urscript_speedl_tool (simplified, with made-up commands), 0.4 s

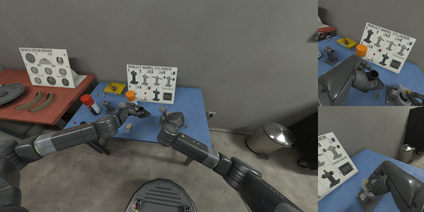R 64 522 368, -28 67 69, 92 -1 39, 0, tips 15 35 124, 16 53 126, 6 45 63, -10 43 56, -22 42 51. L -115 473 368, 68 64 36, 47 0 -88, 15, tips 15 -25 124, 15 -65 125, 6 -45 63, -10 -43 56, -22 -42 51. Base. Head 7 40. Camera 612, -1 77 64, 100 2 0

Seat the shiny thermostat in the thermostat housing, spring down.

right: speedl(in_tool([-0.027, 0.012, 0.012, 0.00, 0.01, 0.00]), a=5)
right: rq_move(255)
right: set_thumb([0.000, 0.000, 0.000])
right: set_index([0.000, 0.000, 0.000])
right: set_middle([0.000, 0.000, 0.000])
right: set_ring([0.000, 0.000, 0.000])
right: set_little([0.000, 0.000, 0.000])
left: speedl(in_tool([0.000, 0.000, 0.000, 0.00, 0.00, 0.00]), a=5)
left: rq_move(255)
left: set_thumb([0.000, 0.000, 0.000])
left: set_index([0.000, 0.000, 0.000])
left: set_middle([0.000, 0.000, 0.000])
left: set_ring([0.000, 0.000, 0.000])
left: set_little([0.000, 0.000, 0.000])
set_base([0.000, 0.000, 0.000])
set_head([0.00, 0.00])
